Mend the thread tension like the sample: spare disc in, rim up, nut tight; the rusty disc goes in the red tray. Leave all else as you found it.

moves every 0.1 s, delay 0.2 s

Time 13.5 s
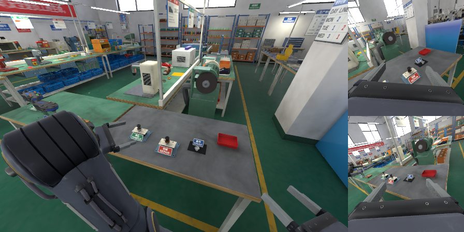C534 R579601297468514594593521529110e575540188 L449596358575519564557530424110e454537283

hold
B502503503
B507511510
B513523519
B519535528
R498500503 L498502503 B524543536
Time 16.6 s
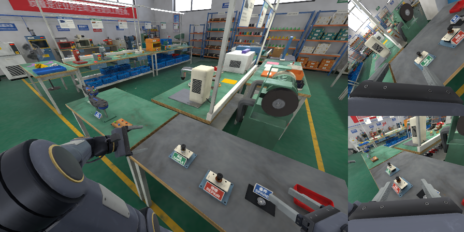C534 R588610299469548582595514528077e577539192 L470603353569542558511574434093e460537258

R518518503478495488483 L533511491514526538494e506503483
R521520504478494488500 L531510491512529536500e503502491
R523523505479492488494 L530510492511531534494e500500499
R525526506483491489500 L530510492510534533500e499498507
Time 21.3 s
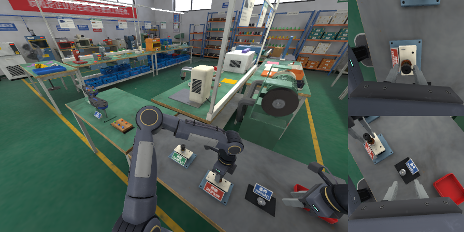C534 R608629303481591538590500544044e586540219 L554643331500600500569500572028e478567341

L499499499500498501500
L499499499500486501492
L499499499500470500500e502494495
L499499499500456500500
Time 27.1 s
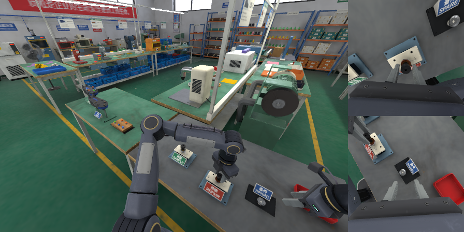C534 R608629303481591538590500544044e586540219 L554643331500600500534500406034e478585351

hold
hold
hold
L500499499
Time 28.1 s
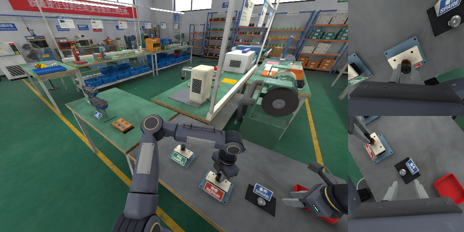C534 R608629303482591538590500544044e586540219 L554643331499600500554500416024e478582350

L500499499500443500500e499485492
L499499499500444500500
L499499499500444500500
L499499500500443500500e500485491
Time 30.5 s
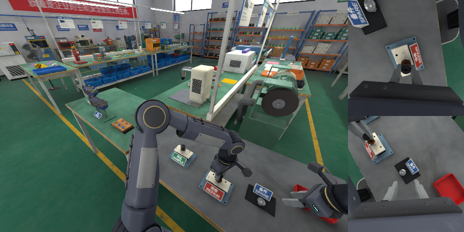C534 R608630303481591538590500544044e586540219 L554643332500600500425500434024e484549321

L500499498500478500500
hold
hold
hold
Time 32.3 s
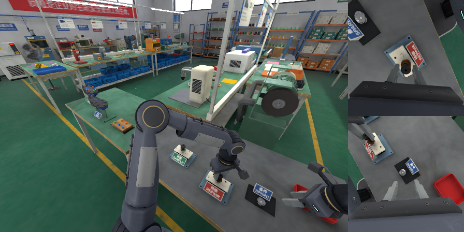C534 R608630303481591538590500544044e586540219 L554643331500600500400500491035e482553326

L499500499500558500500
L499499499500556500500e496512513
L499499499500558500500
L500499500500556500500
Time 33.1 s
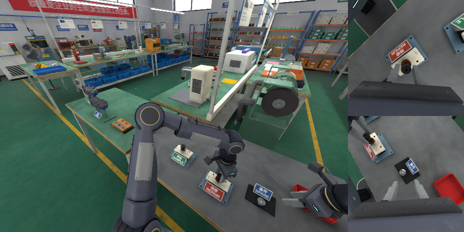C534 R608629303481591538590500544044e586540219 L554643331500600500502500600035e479563337

L500499500500557500500
L500500500500556500500
L500499499500557500500e499517513
L499500499500557500500
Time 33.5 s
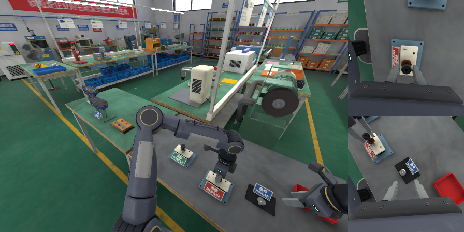C534 R608629303481591538590500544044e586540219 L554643332500600500576501565035e478569342

L499500499500556499500
L499500499500557499500e499517510
L499499499500557500500
L500499500500557500500e502519510
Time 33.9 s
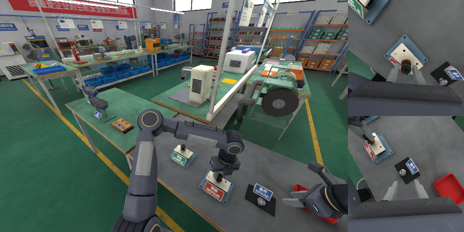C534 R608630303481591538590500544044e586540219 L554643331500600500599500488035e477576346

L500499499500556500500
L499500499500549500500
L499500499501539500500e501512506
L500499499500522499500
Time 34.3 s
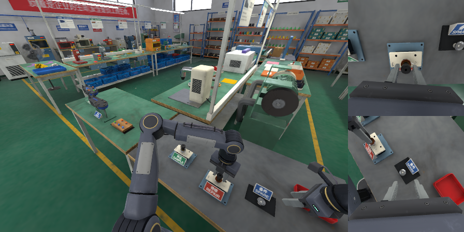C534 R608629303481591538590500544044e586540219 L554643331499600500559500419035e478583350

L500499500
L499500499500501500500
L499500499500500500482
hold
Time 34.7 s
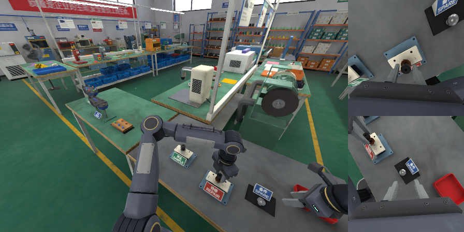C534 R608630303481591538590500544044e586540219 L554643331500600500534500406035e478585351

hold
hold
hold
hold
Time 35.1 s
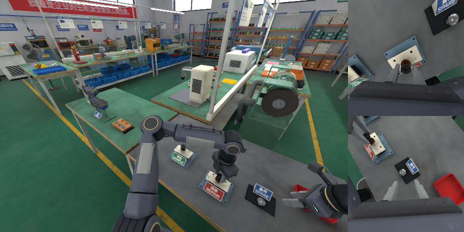C534 R608630303481591538590500544044e586540219 L554643331500600500534500406025e478585351

L500499499500497500500
L500499499500485500491
L500499499500470500500
L500499499500456500500e500488494
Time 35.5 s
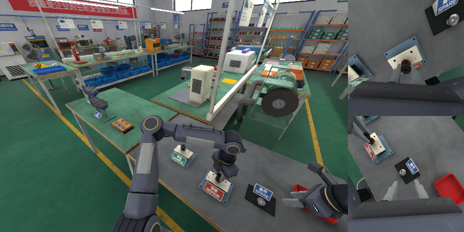C534 R608630303481591538590500544044e586540219 L554643331500600500538500407025e478584350

L499499499500448500500
L499499499500443500500e500485492
L499499499500443500500
L499499499500444500500
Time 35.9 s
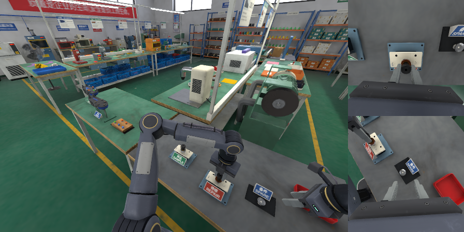C534 R608630303481591538590500544044e586540219 L554643331500600500587500451024e477578347

L499499499500444500500e501485491
L499499499500442500500
L499499499500443500500
L499499499500442500500e502486489
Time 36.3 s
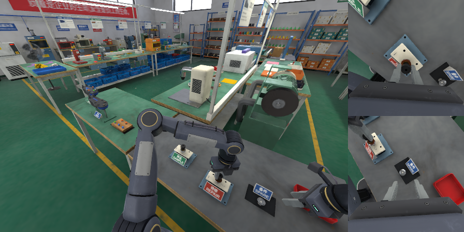C534 R608630303481591538590500544044e586540219 L554643331500600500595500531024e478571343

L499499499500443500500
L499499499500442500500
L499499499500444500500
L498499499500443500500e503488490
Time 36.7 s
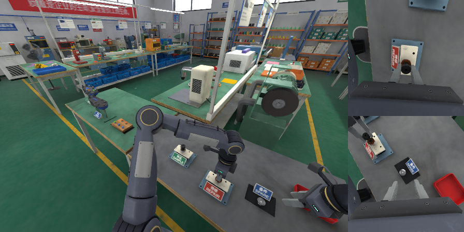C534 R608629303481591538590500544044e586540219 L554643331500600500540500591024e478564338

L498499499500442500500
L498499499500443500500
L498499499500443500500
L499499498500444500500e503491489
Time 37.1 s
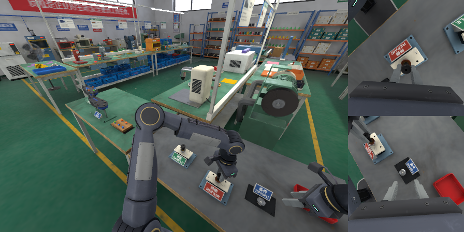C534 R608630303481591538590500544044e586540219 L554643332500600500450500586024e480558333

L499499498500442500500
L499499498500443500500
L499499498500444500500
L499499498500444500500e504492491
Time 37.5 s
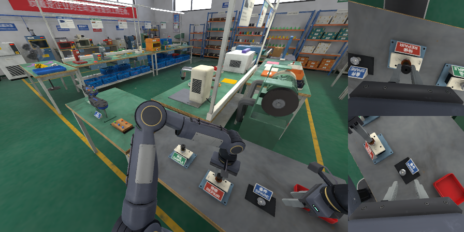C534 R608629303481591538590500544044e586540219 L554643332500600500405500530024e482554327

L499499498500444500500
L499499498500443499500
L499499498500444499500
L499499498500450500500
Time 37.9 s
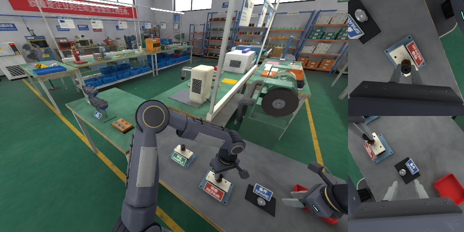C534 R608630303482591538590500544044e586540219 L554643332500600500413500451024e484550323

L499499498500460500510e503497494
L500499499500478500500
hold
hold
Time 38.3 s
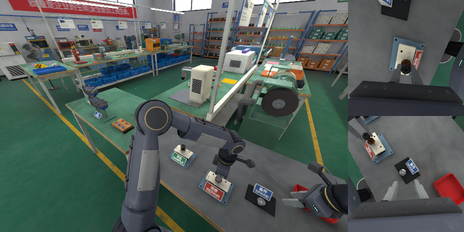C534 R608630303481591538590500544044e586540219 L554643332500600500461500408024e485548320

L499500499
hold
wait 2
L499499499500515500500
L499499499500531500500
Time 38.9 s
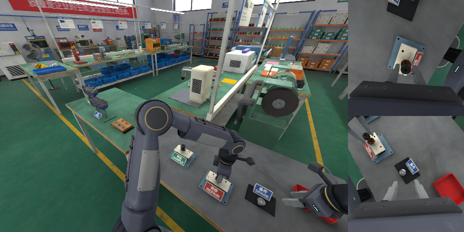C534 R608630303481591538590500544044e586540219 L554643332500600500464500407034e485548320

L499500500500545500500
L499500500500552500500e496508512
L500499499500556500500
L499499499500557500500
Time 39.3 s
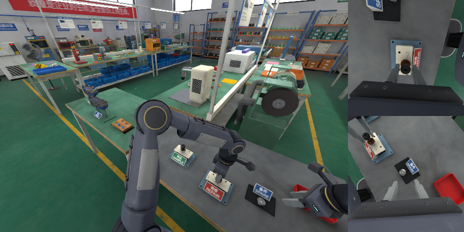C534 R608630303481591538590500544044e586540219 L554643332500600500424500435034e484550323

L499499500500557500500e495510513
L499500500500557500500
L500500500500557500500
L500499499500556500500
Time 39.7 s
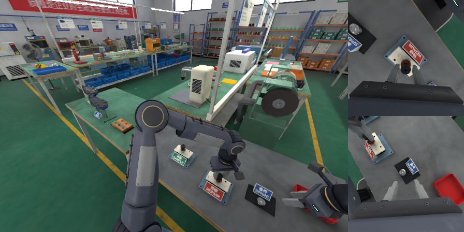C534 R608629303481591538590500544044e586540219 L554643332500600500401500514034e481554328

L499499499500556500500e496512514
L499500499500556500500
L499500499500557500500
L500499499500558500500e497514513
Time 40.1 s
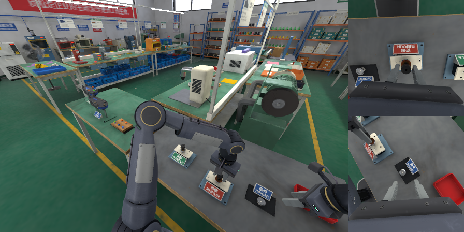C534 R608629303481591538590500544044e586540219 L554643332500600500443500582034e480559333

L499499500500557500500
L499500500500556500500
L499500499500558500500e499516514
L500500499500556500500
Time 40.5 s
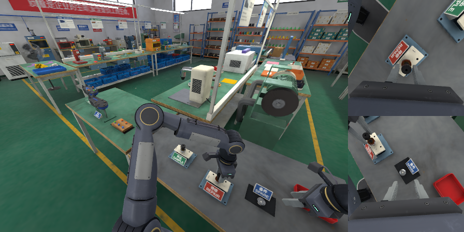C534 R608629303481591538590500544044e586540219 L554643332500600500523500597034e478564338

L500500500500556500500
L499499499500558500500e499517512
L499499499500558500500
L499500499500556500500
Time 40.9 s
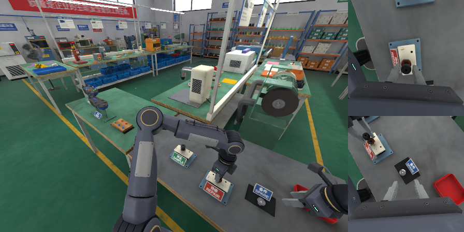C534 R608630303481591538590500544044e586540219 L554643331500600500592500538034e478571343

L500500499500557499500e500518510
L500499499500557499500
L499499500500556500500e501519510
L500499499501556500500
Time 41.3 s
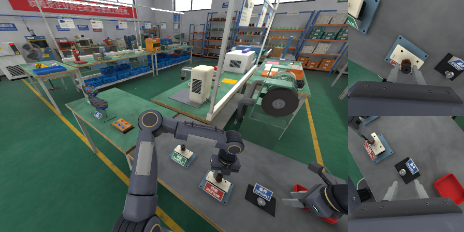C534 R608630303481591538590500544044e586540219 L554643331500600500594500467034e477578347

L500500499500548500500
L499500499500538500500e501513506
L499500500500522500500
hold
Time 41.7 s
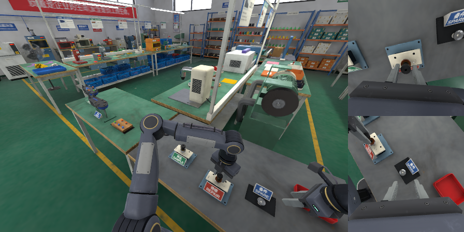C534 R608629303481591538590500544044e586540219 L554643331500600500546500411034e478584350

L500499499
L500499499500500500482
hold
hold
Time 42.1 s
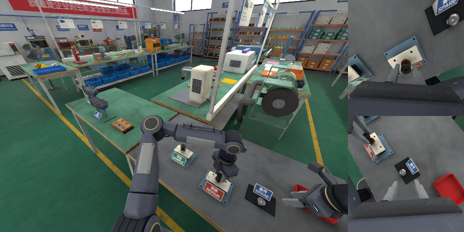C534 R608630303481591538590500544044e586540219 L554643332500600500534500406034e478585351

hold
hold
hold
L499499499500497500491
L499499499500485500500
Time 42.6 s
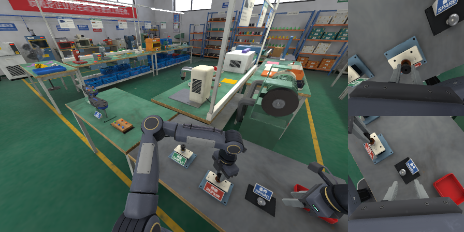C534 R608630303481591538590500544044e586540219 L554643332500600500534500406025e478585351

L499499499500470500500
L499499499500457500500e499489495
L499499499500447500500
L499499499500445500500
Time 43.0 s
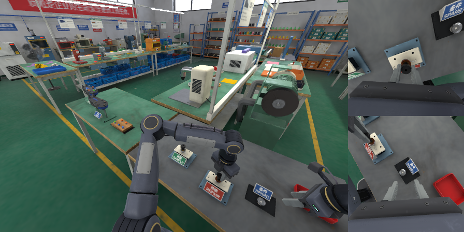C534 R608630303481591538590500544044e586540219 L554643332500600500568500427025e478581349

L499499499500443500500e500484491
L499499499500442500500
L499499499500443500500e501485491
L499499499500444500500
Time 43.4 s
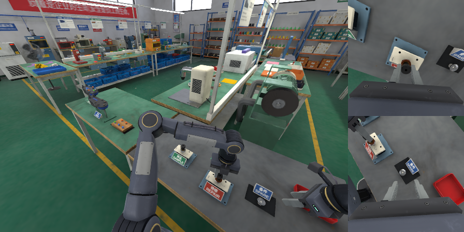C534 R608630303481591538590500544044e586540219 L554643332500600500600500491025e477574345

L499499499500442500500
L499499499500443500500e502486489
L499499499500443500500
L499499499500443500500
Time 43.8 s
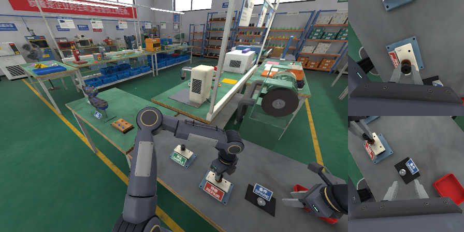C534 R608630303481591538590500544044e586540219 L554643332500600500574500567025e478567341

L499499499500444500500e503487489
L499499499500442500500
L499499499500442500500
L499499499500444500500e504489489
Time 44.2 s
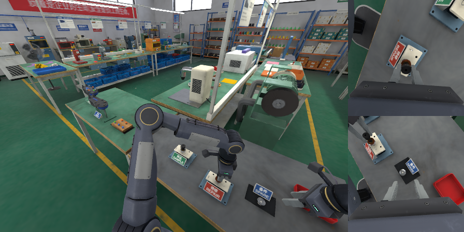C534 R608630303481591538590500544044e586540219 L554643332500600500499500600025e479561335

L499499499500443500500
L499499499500444500500
L499500499500443500500
L499499499500442500500e504492490
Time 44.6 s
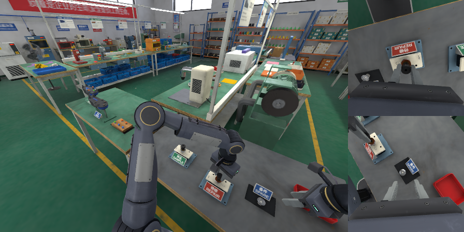C534 R608630303481591538590500544044e586540219 L554643332500600500426500568025e480556330

L499499499500443500500
L499499499500442500500
L499499499500444500500
L499499499500443500500e505494491
